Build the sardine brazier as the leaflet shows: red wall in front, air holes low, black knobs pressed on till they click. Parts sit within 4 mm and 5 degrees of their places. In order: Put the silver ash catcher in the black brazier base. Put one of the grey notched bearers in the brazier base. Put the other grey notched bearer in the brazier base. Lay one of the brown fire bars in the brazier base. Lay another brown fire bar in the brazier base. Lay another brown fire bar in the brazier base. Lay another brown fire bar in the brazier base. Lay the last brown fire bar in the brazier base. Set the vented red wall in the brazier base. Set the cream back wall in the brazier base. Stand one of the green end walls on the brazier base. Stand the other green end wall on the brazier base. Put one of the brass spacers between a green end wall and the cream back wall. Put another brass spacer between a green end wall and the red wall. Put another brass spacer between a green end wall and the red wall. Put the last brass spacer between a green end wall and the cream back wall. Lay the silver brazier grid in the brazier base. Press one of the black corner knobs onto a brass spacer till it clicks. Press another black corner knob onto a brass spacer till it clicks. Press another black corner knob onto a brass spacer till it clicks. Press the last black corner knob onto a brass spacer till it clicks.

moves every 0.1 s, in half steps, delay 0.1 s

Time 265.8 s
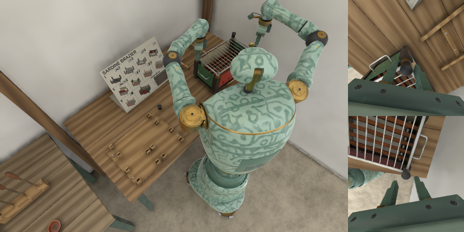C559 R622719514500600500537500593040e670675461 L529733499500600500512500599040e492681438

L501486498
L500470497
L500454497
L498446493500500500510
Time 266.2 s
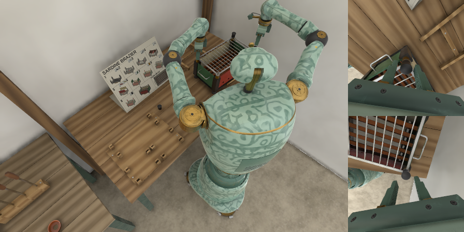C559 R622719514501600500537500593040e670675461 L529731499500600500512500599040e493680438

L489458470500496500500
L476478441499492502500
L462504414499488502500
L456524396498486499500e397488449
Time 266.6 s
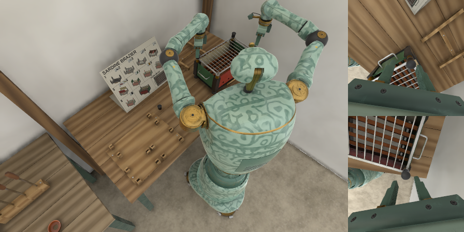C559 R622719514500600500537500593040e670675461 L527723494500600500510500600050e487674435

L452538388498486499500e396496440
L451544390498486499500
L444546395497486500500
L438546399497486500500
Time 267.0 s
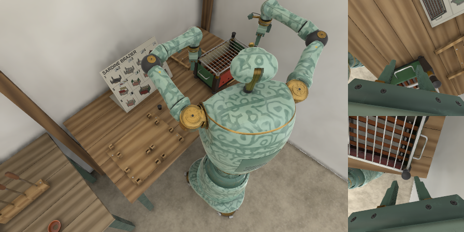C559 R622719514500600500537500593040e670674461 L518729472500600501500499600050e467673423

L427546406497486500500
L418546414497486500500
L407546424497486500500
L403546433498486499500
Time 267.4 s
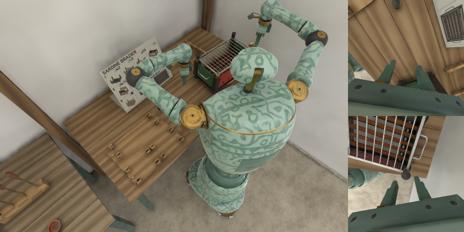C559 R622719514500600500537500593040e670675461 L504738453500600501490499600050e450678407

L399546440498486499500
L398548444497486500500
L400550449499488502500
L406554454499488502500
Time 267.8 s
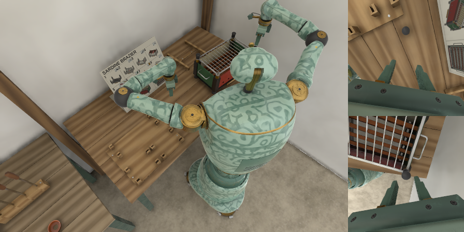C559 R622719514500600500537500593040e670674461 L484748440501600500480500598050e439686385

L428552464499490502500
L454546477499492502500
L479528488
L494510495500498500500
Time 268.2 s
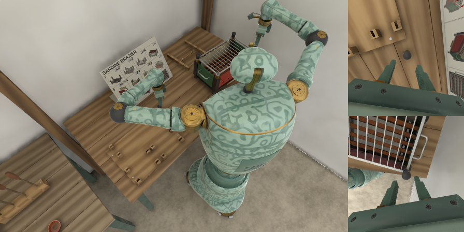C559 R622719514500600500537500593040e670674461 L469758432500600499473501596050e436692371

hold
hold
L500524503
L501550506502500501500
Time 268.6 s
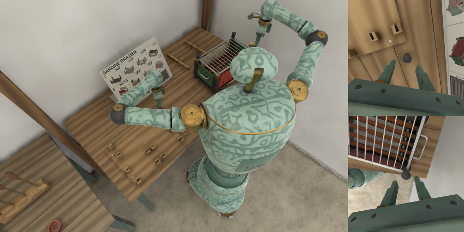C559 R622719514501600500537500593040e670674461 L468760432500600499472501596050e435693370

L501564506
L502564504
L500552500
L501538498
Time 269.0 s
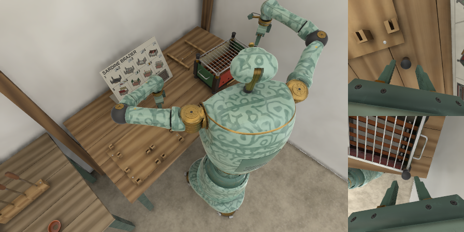C559 R622719514501600500537500593040e670674461 L468771433500600499472500596050e436696373

L501520498
hold
hold
hold
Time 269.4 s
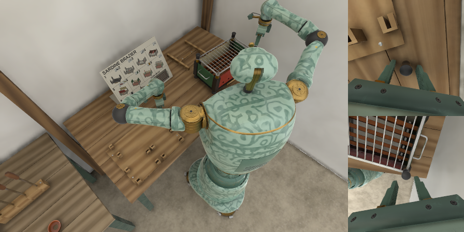C559 R622719514501600500537500593040e670674461 L468777433500600500472500596050e436698374

L500500500501500498460
L500500500501500498460
L500500497500500500460
L500498497500500500490
L507486501500498500490
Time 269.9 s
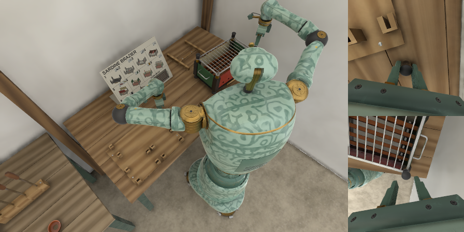C559 R622719514501600500537500593040e670674461 L468777433500600500472500596026e436698374

L521462507500496500490e501482514
L547442515500492500500
L576430524500490500500
L598428532500488500500
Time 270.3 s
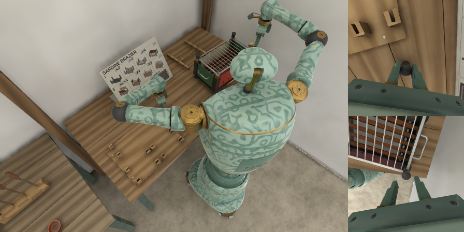C559 R622719514501600500537500593040e670675461 L473771434500600500469500595026e436695376

L607430534500488500500
L608432535500486500500
L611434535500486500500
L611434535500486500500
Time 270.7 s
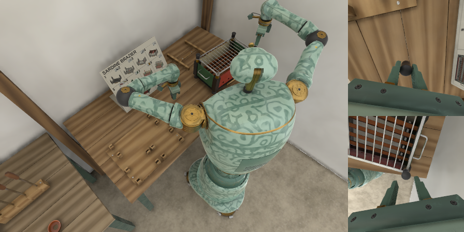C559 R622719514501600500537500593040e670675461 L496754443500600501460499591026e445685400

L611436535501486498500
L613436536501486498500
L613438536501486498500
L613440536501486498500
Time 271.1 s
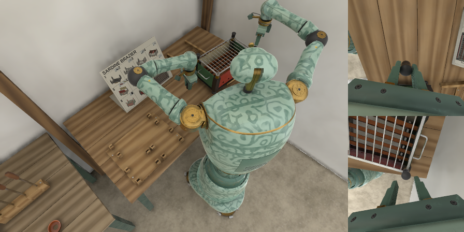C559 R622719514501600500537500593040e670675461 L519741451499600500451499587026e461673418

L614442535501488498500
L614444535501488498500
L613448536501488498500
L601460534501488498500
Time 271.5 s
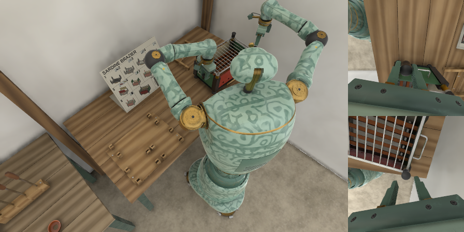C559 R622719514501600500537500593040e670675461 L540731457499600500444499583026e477666427

L581480525501490498500
L551494516
L522500508501498498500
L503500503
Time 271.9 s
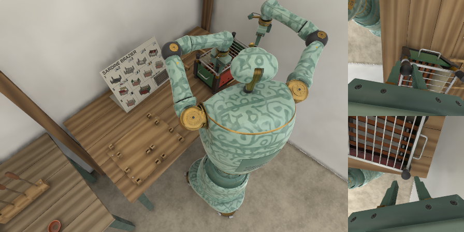C559 R622719514501600500537500593040e670675461 L558726464500600500438499579026e494662432

hold
hold
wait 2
L497500500
hold
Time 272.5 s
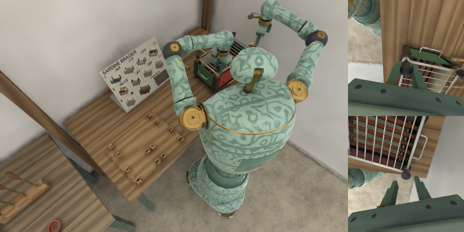C559 R622719514500600500537500593040e670675461 L557726464500600501438500579026e494662432

hold
hold
hold
L501504498
L503508500498500499500
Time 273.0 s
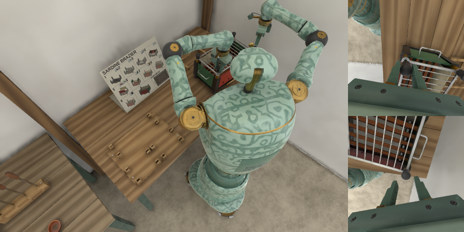C559 R622719514500600500537500593040e670675461 L557726464500600501438500579026e494662432

L503510500
L503510500
L503512500
L501512498
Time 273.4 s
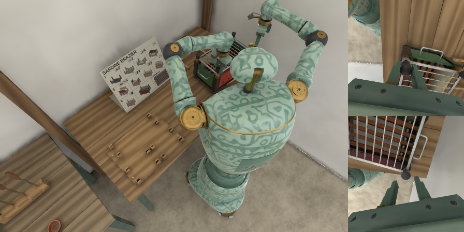C559 R622719514501600500537500593040e670675461 L558728464500600500438500579026e494663433

L500510500
L498510499
L501510498
L501508498
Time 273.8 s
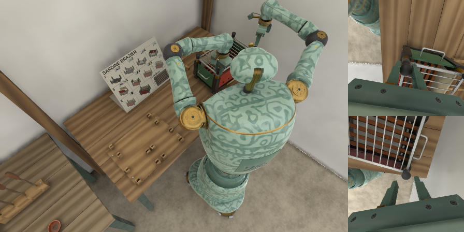C559 R622719514501600500537500593040e670675461 L558731464500600500438500579026e494665434

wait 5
L501498498
hold
hold
L501508498
L503518497
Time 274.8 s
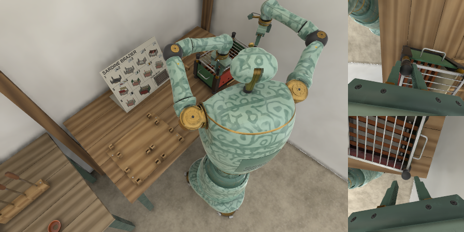C559 R622719514501600500537500593040e670675461 L558732464500600500438500579026e494665434

L503526497
L503530497
L503530497
L503526497
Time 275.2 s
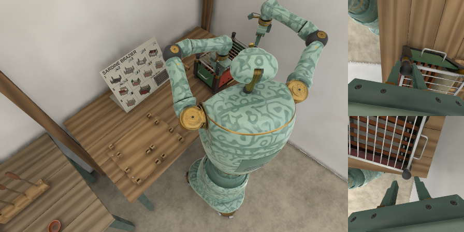C559 R622719514501600500537500593040e669675461 L558733464501600501438500579026e494666434

L503514497
L503500497
L503496497
hold
